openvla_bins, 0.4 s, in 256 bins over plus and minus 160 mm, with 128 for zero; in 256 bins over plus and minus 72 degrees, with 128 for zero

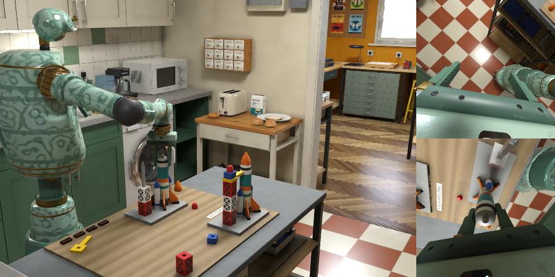R -177 94 1725, 0 96 27, -99 -3 10, 42. L -609 -136 2278, 50 84 20, -8 27 -96, 110. Base. Camera 759, 0 -96 -27

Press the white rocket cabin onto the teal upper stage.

128 128 128 128 128 128 128 128 128 128 128 128 128 255 128 128 128
